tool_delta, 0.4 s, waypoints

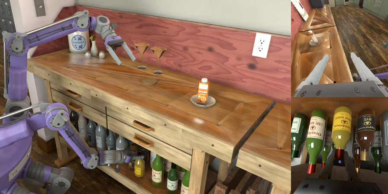R -23 1010 1230, 68 43 59, -66 0 76, 28. L -86 404 1183, 55 57 -61, -74 0 -67, 75. Camera 1473, 0 45 89, 100 -1 0

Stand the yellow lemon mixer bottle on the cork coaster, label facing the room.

R481500336500499500472 L500501500
